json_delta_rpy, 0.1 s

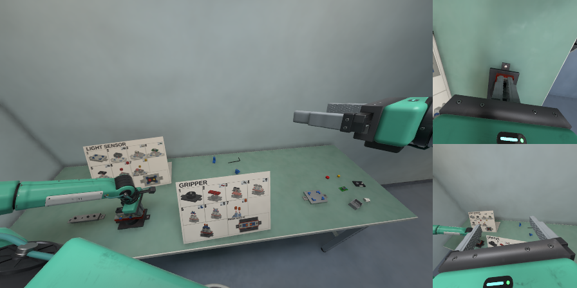R 437 -102 1507, 64 70 -32, 71 -69 -11, 110. L 361 469 935, 0 1 -100, -93 -37 0, 9. Base. Head 15 40. Camera 137 24 1638, 74 20 -64, 26 -96 0

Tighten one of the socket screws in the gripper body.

{"left": {"position": {"x": -0.9, "y": 0.0, "z": 0.0}, "rotation": {"roll": -0.1, "pitch": 0.1, "yaw": -6.6}, "grip": 0.00}}
